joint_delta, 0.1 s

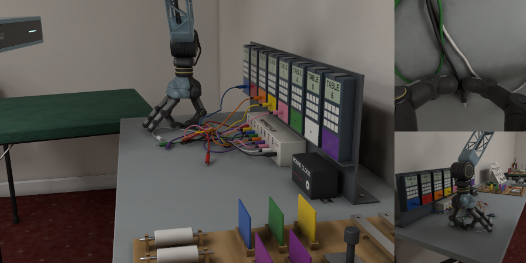R joints 3 73 46 103 -76 45 -117, 587 325 3, -4 -2 -100, -92 -39 4, 6, tips 0 -16 157, 30 125 157, 0 13 160, -30 125 157. Torso joints 628. Base. Camera 705 -1193 411, -5 96 -27, 100 4 -3

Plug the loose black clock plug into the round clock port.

R500502500499502501497499t500503501i500501500m500502500r500500500 B500500500
